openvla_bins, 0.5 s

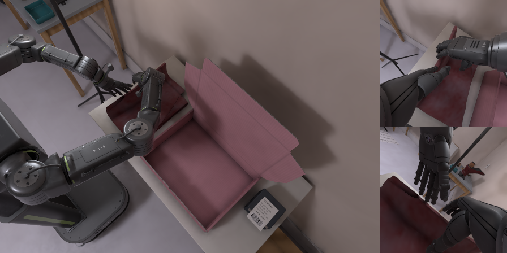R -228 -178 1178, -5 40 92, -68 -69 26, 76, tips 12 -5 105, 17 83 106, 3 84 105, -10 84 102, -23 83 89. L -281 -122 1103, 56 78 27, -1 33 -94, 40, tips 58 -74 72, 28 -121 80, 6 -130 84, -19 -124 79, -41 -104 69. Base. Camera 1140, 6 -40 -92

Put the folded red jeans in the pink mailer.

113 130 168 128 128 128 228 128 130 128 128 128 128 128 126 128 128 125 128 128 126 128 128 128 128 128 128 128 125 128 128 128 128 128 128 127 126 126 128 128 128 128 128 128 128 128 128
